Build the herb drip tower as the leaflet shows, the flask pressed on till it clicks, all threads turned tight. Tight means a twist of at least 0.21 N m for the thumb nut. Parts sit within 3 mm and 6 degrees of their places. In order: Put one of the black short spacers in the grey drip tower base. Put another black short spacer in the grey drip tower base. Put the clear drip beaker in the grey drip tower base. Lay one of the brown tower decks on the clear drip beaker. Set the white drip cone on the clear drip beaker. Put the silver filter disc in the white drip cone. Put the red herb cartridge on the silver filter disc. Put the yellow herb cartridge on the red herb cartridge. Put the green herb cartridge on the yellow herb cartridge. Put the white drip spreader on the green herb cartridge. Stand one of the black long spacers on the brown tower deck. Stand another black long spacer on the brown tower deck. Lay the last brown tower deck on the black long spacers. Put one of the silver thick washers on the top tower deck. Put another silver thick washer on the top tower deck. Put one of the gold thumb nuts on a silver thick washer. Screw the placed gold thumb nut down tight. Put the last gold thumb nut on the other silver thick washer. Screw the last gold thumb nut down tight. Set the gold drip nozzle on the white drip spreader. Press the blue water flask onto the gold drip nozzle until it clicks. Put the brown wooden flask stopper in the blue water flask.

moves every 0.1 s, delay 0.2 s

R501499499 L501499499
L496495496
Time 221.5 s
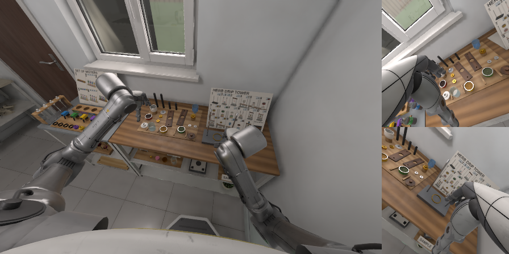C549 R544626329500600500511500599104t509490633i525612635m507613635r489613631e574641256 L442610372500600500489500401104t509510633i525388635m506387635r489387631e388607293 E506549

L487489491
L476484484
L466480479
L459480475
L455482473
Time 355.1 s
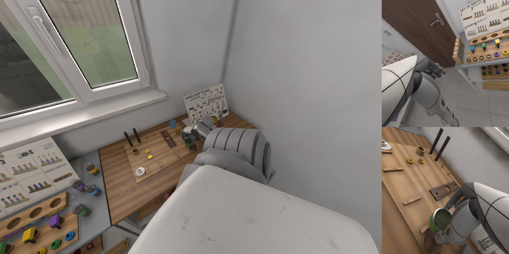C544 R503667388500600500415500553034t512513634i517579635m507548569r489545561e578627308 L360599151500600500591500459104t509510633i525388635m506387635r489387631e439603101 E434544

R542470480499510500500t501512499e527486470
R543469486500510500500t501512499e526483475
R544468493500510500500t501512499e525481480
R544468503499509500500t501512499e523479490
R544469511499509500500t501512499
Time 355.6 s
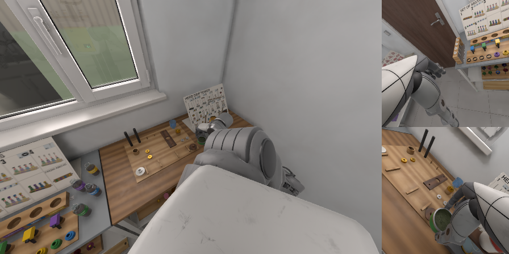C544 R527649380499600501427499568035t512513634i517579635m507549568r489547560e592619294 L360599151500600500591500459104t509510633i525388635m506387635r489387631e438603101 E434544

R542470520499509499500t501512499
R539472527500509499500t501512499
R534474535500508500500t501512499
R527476540500507500500t501512499
R516480546500507500500t501512499
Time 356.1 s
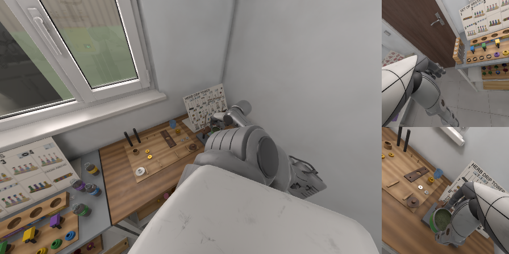C544 R545636391500600500437500578035t512513634i517579635m507549568r489547560e601608298 L360599151500600500591500459104t509510633i525388635m506387635r489387631e438603101 E434544

R505485550500506499500t501512499
R494491550501504499500t501512499
R487496545501503499500t501512499e481500541
R485500534t501512499
R487500522501501500500t501512499
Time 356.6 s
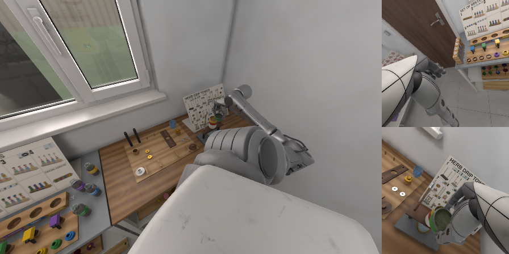C544 R546630417500600499445501583035t512513634i517579635m507549568r489547560e597603319 L360599151500600500591500459104t509510633i525388635m506387635r489387631e438603101 E434544

R493500510t501512499
Rt501512499
Rt501512499
R501500499t501512499
R500501500t501512499
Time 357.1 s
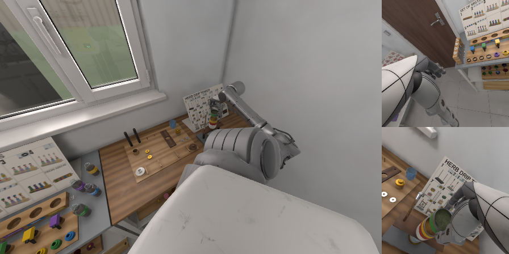C544 R543630421500600500445500583035t512513634i517579635m507549568r489547560e593604325 L360599151500600500591500459104t509510633i525388635m506387635r489387631e438603101 E434544

R500508501499500500500t501512499
R500516501498500500500t501512499
R500518500498500501500t501512499
R501515500t501512499i501489499
R501511499499500500500t501512499
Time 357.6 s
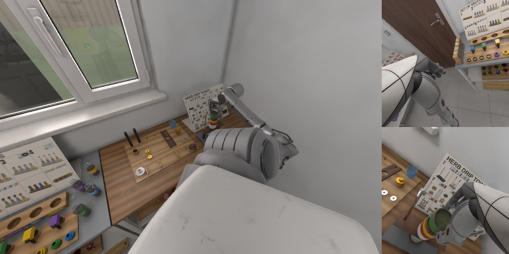C544 R543636421500600498445502583035t512513634i517579635m507549568r489547560e592605325 L360599151500600500591500459104t509510633i525388635m506387635r489387631e439603101 E434544

R500508499t501512499
R500504499t501512499
Rt501512499
Rt501512499
Rt501512499
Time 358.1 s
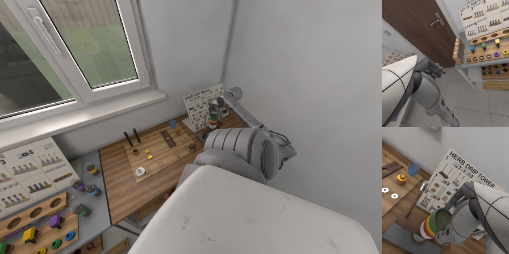C544 R543639422500600497445502583034t512513634i516579636m507549568r489547560e591607325 L360599151500600500591500459104t509510633i525388635m506387635r489387631e439603101 E434544

R501501500t501509499i501491498
R501500500t500503500i500497500
Rt500499500i500501500
hold
Ri500501500
Rt500499500i500501500
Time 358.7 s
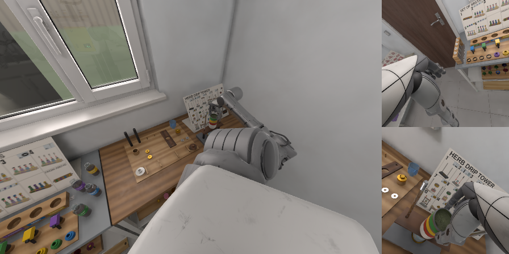C544 R543639422500600497445503583037t512511634i516581636m507549568r489547560e591607324 L360599151500600500591500459104t509510633i525388635m506387635r489387631e439603101 E434544

Rt499497500i500503500
Rt499494500i500508500m500499504r500499503
Ri500510500m500499506r500499506
Rt500498500i500507500m500500506r500499506
Rt500501500m500500507r500499506
Rt501503500m500500506r500498505
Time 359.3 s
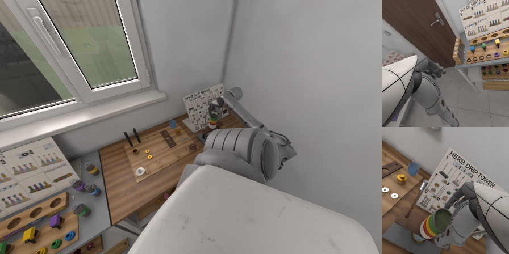C544 R543639422500600497445503583047t511506634i516591636m507548572r489546565e591607324 L360599151500600500591500459104t509510633i525388635m506387635r489387631e439603101 E434544

Rt501503500m500499504
Rt501503500m500500502
R501497499r500500501
R501489499
R499478499i500499500
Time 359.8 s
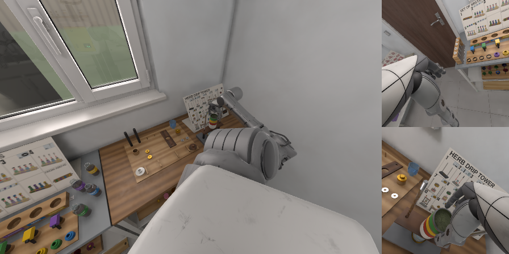C544 R543639422500600497445503583044t512509634i516592636m507547580r489543571e591606324 L360599151500600500591500459104t509510633i525388635m506387635r489387631e439603101 E434544

R493468495t501503500i500496500
R485462489500499500500t501507500i500493500
R477457484t502509500i500490500
R472456480500498500500t502509500i500490499
R467458479500497501500t501508500i500494499
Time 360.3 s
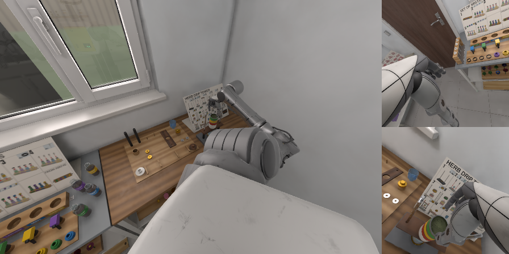C544 R539626419500600497444502583036t513515634i516586636m507547580r489544571e593601328 L360599151500600500591500459104t509510633i525388635m506387635r489387631e438603101 E434544

R464462478499496501500t501507500i500495500
R457472480499495500500t500501500
R451484482499493500500t500502500
R447499486500490500500i500498500
R448512489500489501500t500507499i500493499m500500498r500500498
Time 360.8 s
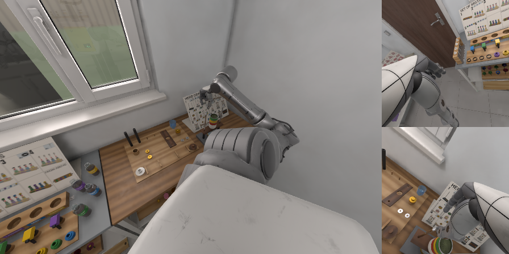C544 R520608409500600498439502579022t514524634i516576635m507547580r489544571e591596337 L360599151500600500591500459104t509510633i525388635m506387635r489387631e438603101 E434544

R450523493500489501500t500501500i500499500m499500500r500499500
R453529494500489501500r500500501
R455533491501489501500r500500501
R456533486501489501500m500500501
R458533480501489501500e478521502
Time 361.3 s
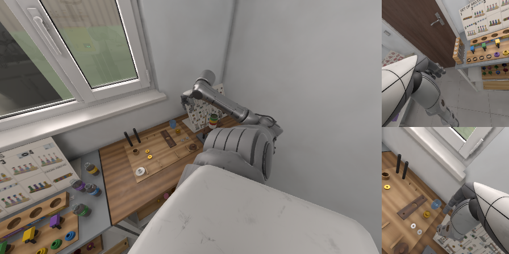C544 R494617404501600497425502567018t515527634i517574635m506547580r489543571e580599345 L360599151500600500591500459104t509510633i525388635m506387635r489387631e439603101 E434544

R460532475501490501500
R463531470500490501500
R464530467500491501500
R467529463501491501500
R469527461501492501500
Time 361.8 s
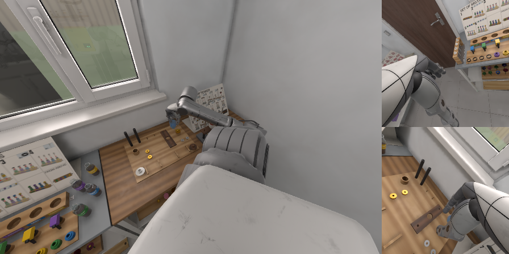C544 R473634393501600499415502552019t515526634i517575635m506547580r489543571e570609345 L360599151500600500591500459104t509510633i525388635m506387635r489387631e439603101 E434544

R470526459500492501500
R470526459500493501500
R470526460500493501500e478526485
R468526461500494501500
R467527462500494501500
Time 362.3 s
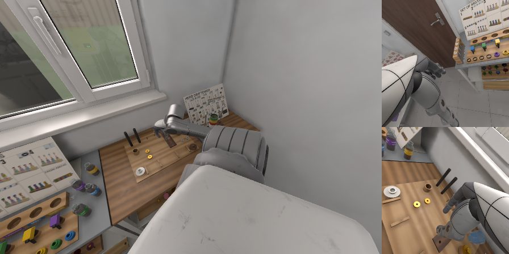C544 R456648373501600500408501540019t515526634i517575635m506547580r489543571e560620340 L360599151500600500591500459104t509510633i525388635m506387635r489387631e439603101 E434544

R465526464500495501500
R464526466500496500500
R463526467500497500500
R464525469500497501500
R467522473500498501500
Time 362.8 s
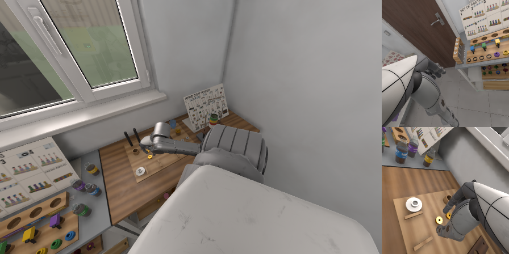C544 R436663353501600500405501531019t515526634i517575635m506547580r489543571e544632332 L360599151500600500591500459104t509510633i525388635m506387635r489387631e439603101 E434544

R474517479
R481512486500499501500
R490506493
hold
hold
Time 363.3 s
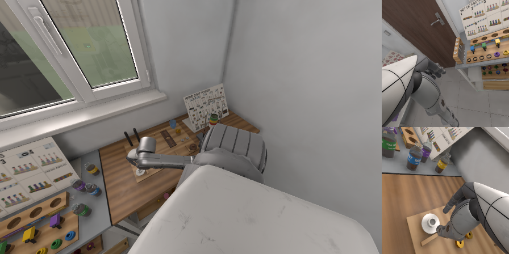C544 R424671343500600500404500529019t515526634i517575635m506547580r489543571e533637327 L360599151500600500591500459104t509510633i525388635m506387635r489387631e439603101 E434544

hold
hold
R502509501
R502518501
R502522501
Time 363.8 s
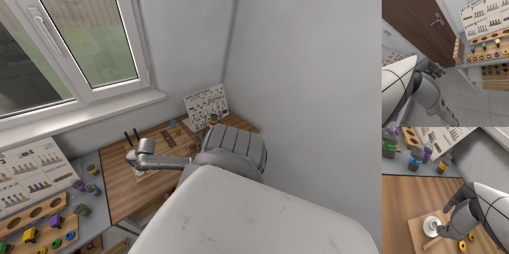C544 R424673343500600500404500529019t515526634i517575635m506547580r489543571e534637326 L360599151500600500591500459104t509510633i525388635m506387635r489387631e439603101 E434544

R502521501
R502518501
R501514500t500501500i499499500
R501509500t501505500i500495500
R501505500i500495500
